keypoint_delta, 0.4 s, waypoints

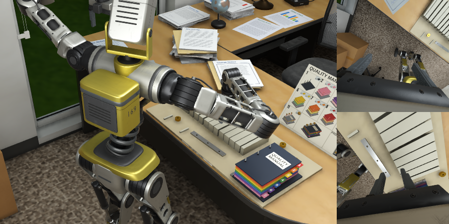R 268 1093 1454, 0 100 0, 92 0 40, 42. L -249 791 1674, 0 100 0, 84 0 -54, 110. Base. Camera 1972, 1 59 81, 100 -2 0

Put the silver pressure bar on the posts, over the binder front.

R432586489509500486490500516 B500500500
